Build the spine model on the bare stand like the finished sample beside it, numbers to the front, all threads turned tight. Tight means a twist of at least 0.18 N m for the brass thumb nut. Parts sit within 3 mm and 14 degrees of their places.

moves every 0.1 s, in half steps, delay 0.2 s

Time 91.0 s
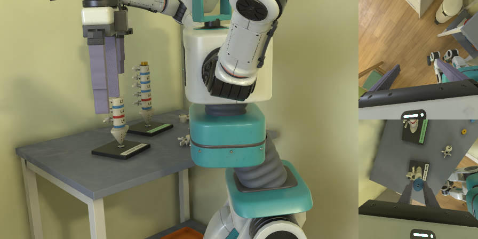C515 R441564649499600499587500451034e502515690 L464550467500600500499500600128e531500437

R499510502
R499512502
R497512500
R497512500
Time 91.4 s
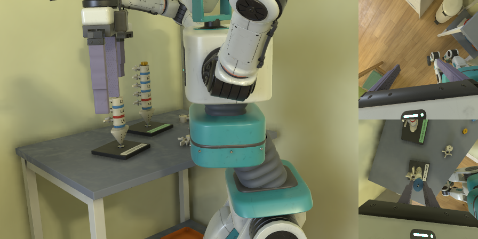C515 R441566650500600500587500451034e502517690 L464550467500600500499500600128e531500437

R499512502
R499512502
R499510502
hold
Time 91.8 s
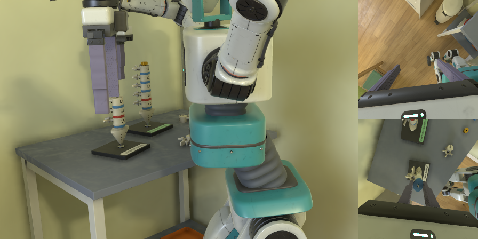C515 R441569649500600499587500451034e502518691 L464550467500600500499500600128e531500437

hold
hold
R499514502
R500530500
R500544500
